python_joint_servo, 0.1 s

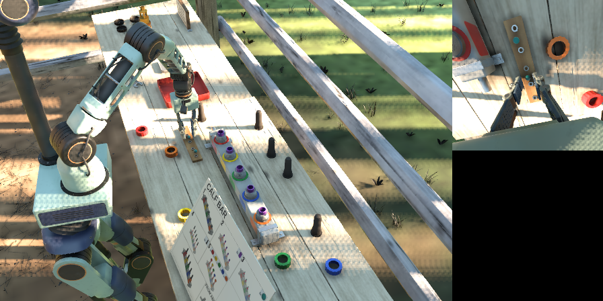R joints -24 47 28 101 -31 40 -29, 386 356 44, -1 0 -100, -99 -13 1, 28. Torso joints 396. Base. Camera 309 -1188 1268, 11 75 -65, 98 -19 -5
arm.servo_j([-0.422, 0.822, 0.483, 1.759, -0.550, 0.704, -0.502])
arm.gripper.move(0.028)
torso.move(0.396)
base.move(0.000, 0.000, 0.000)

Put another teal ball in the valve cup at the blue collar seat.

arm.servo_j([-0.428, 0.832, 0.475, 1.761, -0.557, 0.689, -0.496])
